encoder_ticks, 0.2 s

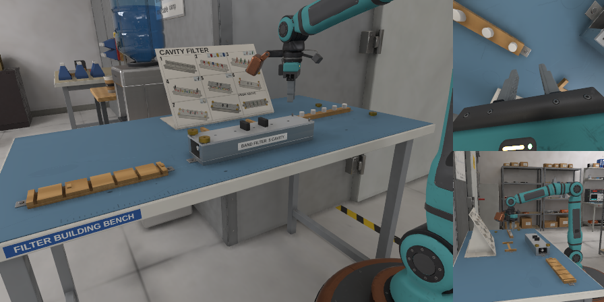R joints -18 -2 108 0 75 -45, 596 179 88, 0 0 -100, -90 45 0, 40. Camera -412 554 295, 93 -13 -36, -15 -99 -4
1839,2022,3273,2051,2896,1534,40

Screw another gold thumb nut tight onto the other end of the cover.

1904,2056,3244,2048,2888,1244,40
